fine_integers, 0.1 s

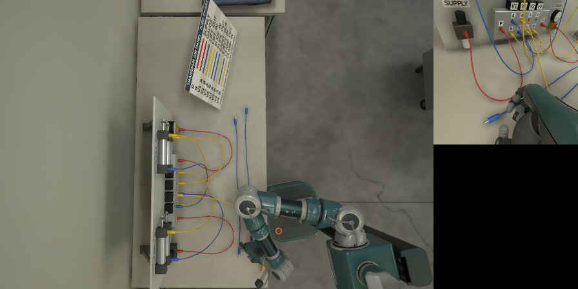R 414 -8 64, 29 33 -90, 48 -86 -16, 12, tips 17 28 106, 17 66 108, 6 44 74, -10 40 66, -22 39 60. Camera 467 -437 1320, -1 -7 -100, -98 18 0
41407,-803,6429,-27552,-6696,-5402,1194,1701,2810,10597,1731,6624,10780,647,4385,7435,-978,3997,6565,-2154,3899,5968

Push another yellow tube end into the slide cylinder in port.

39227,3744,5181,-27091,-8834,-5020,1246,1714,2723,10646,1722,6600,10777,645,4394,7454,-980,4000,6581,-2134,3899,5971
